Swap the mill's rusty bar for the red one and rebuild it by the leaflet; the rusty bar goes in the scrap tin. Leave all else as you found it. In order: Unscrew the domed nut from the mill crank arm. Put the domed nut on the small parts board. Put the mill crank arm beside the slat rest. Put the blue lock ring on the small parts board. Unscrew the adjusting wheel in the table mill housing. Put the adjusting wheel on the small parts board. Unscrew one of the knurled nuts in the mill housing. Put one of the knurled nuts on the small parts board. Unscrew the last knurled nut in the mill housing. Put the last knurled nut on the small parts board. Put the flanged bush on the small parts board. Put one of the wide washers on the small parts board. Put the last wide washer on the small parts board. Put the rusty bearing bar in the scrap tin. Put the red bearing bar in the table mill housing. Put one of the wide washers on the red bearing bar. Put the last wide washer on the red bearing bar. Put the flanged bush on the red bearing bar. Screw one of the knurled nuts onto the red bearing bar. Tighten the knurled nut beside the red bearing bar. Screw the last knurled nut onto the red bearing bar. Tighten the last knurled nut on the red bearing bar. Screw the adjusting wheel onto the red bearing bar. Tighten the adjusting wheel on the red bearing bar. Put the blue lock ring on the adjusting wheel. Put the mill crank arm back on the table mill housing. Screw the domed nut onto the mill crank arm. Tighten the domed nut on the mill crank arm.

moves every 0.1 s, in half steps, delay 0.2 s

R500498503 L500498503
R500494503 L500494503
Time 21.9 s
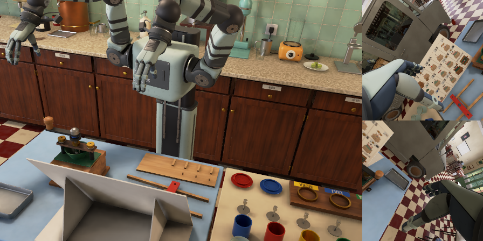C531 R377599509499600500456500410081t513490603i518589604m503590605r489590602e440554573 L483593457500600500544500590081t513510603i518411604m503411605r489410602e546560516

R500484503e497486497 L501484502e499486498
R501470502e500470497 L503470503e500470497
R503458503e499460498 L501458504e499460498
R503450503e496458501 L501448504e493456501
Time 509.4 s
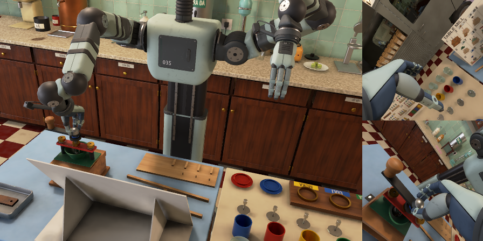C531 R422645470500600500517500599026t512520605i520559606m505559606r491536548e440563497 L567585440500600500525500597081t513510603i518411604m503411605r489410602e616551509

R498498504499392498500r501499504e551446525
R497500505499392498500r500499504
R498500504499392498500r500500502
R500500503499392498500e519454534
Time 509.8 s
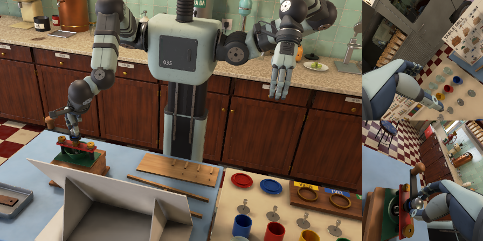C531 R423645470500600500439500579034t513516605i520563606m506563605r492534553e453552500 L568585439500600500525500597081t513510603i518411604m503411605r489410602e616551509

R501500502500392500500e499458533
R498498501500392500500
R498498501499392498500
R500500503497392497500
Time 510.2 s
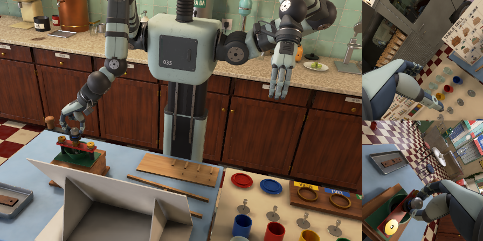C531 R423645470500600501400500498034t513516605i520563606m506562605r492534555e456539510 L568585440500600500525500597081t513510603i518411604m503411605r489410602e616551509

R500500503499392498500
R498500501499402498500
R498500501499412498500
R498498501499414498500
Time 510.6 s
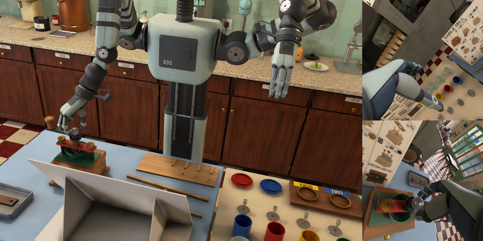C531 R423645470500600501426501433034t513516605i520563606m506562605r492534555e448534516 L568585440500600500525500597081t513510603i518411604m503411605r489410602e616551509

R498498501499414498500
R498500501499412498500
R498500501499404498500
R498500501499394498500
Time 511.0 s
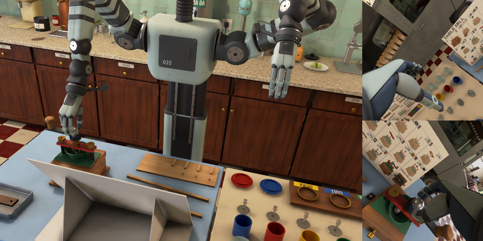C531 R423645470500600501482501402034t513516605i520563606m506562606r492534555e424534527 L567585440500600500525500597081t513510603i518411604m503411605r489410602e616551509

R498500501497390500500
R498500501498390501500
R498500501500390500500
R500498503500390500500
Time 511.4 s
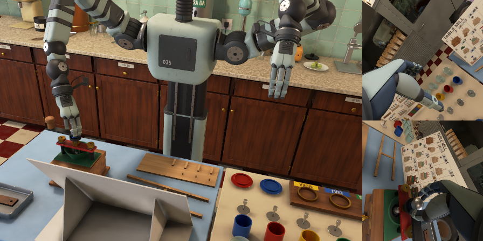C531 R422645470500600500556500417034t513516605i520563606m506562605r492534555e411541531 L567585440500600500525500597081t513510603i518411604m503411605r489410602e616551509

R501498504499390498500
R501500504502390499500
R500500503500392500500
R500500503500392500500
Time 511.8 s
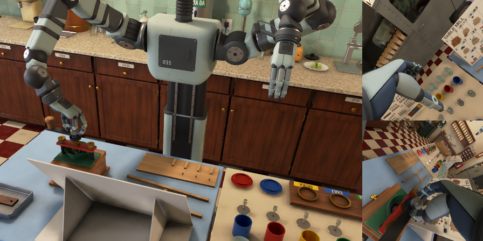C531 R422645470500600499600500496034t513516605i520563606m506562606r492534555e413553517 L567585440500600500525500597081t513510603i518411604m503411605r489410602e616551509

R501500504500392500500
R501498504500392500500
R498498504500392500500
R498498504500398500500
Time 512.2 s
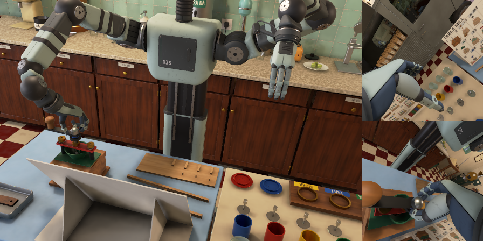C531 R422645470500600499571500571034t513516605i520563606m506562605r492534555e424561504 L567585440500600500525500597081t513510603i518411604m503411605r489410602e616551509

R501498504502434499500
R501498504503476500500
R497500503500496500500
R495500504
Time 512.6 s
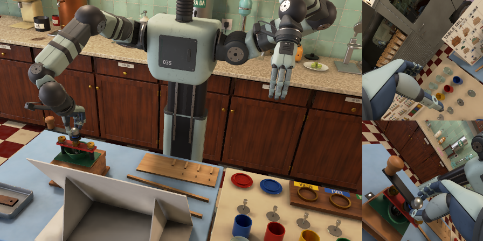C531 R423645470500600500519500598034t513516605i520563606m506562606r492534555e436563498 L568586439500600500525500597081t513510603i518411604m503411605r489410602e616551509

hold
hold
Rt500502500i500497500m500498500
Rt500505500i500494500m500495500
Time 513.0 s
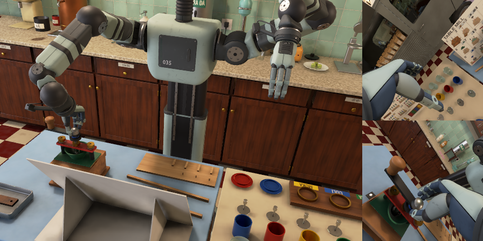C531 R422645470500600500517500599034t513516605i520563606m506562605r492534555e437563498 L567585440500600500525500597081t513510603i518411604m503411605r489410602e616551509

Rt500505500i500494500m500494500
Rt500505500i500494500m500494500
Rt500505500i500494500m500494500
Rt500504500m500499500
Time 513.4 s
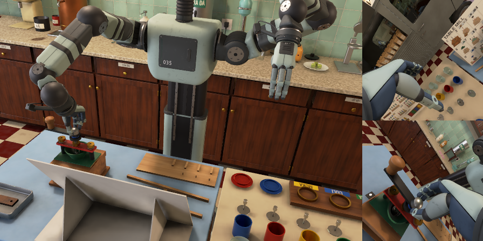C531 R422645470500600500517500598025t513520605i520557606m506558606r492534555e437563498 L567585440500600500525500597081t513510603i518411604m503411605r489410602e616551509

Rt500503499i499497499m500497499
Rt501510497i499494498m499494497r500500499
Rt502518494i498491497m499490496r500500497
Rt502520494i498490497m499490496
R500498503500506500500i498489497m500489496
